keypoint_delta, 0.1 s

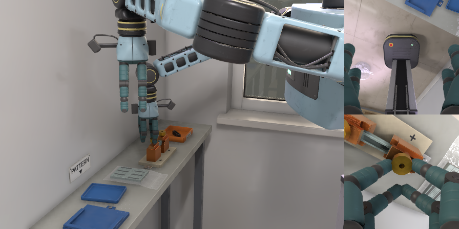R -77 533 1406, 0 100 0, 19 0 -98, 19, tips 18 -17 130, 19 18 130, -19 6 127, -19 -6 127. L -81 258 933, 0 100 0, -8 0 100, 112, tips 19 66 131, 19 -66 131, -19 -66 131, -19 66 131. Base. Camera 618, 0 30 95, 100 -1 0

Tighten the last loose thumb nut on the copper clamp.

R502499512520500483482501518t500520491i500471485m500484491r500517490 L500500500 B500500500
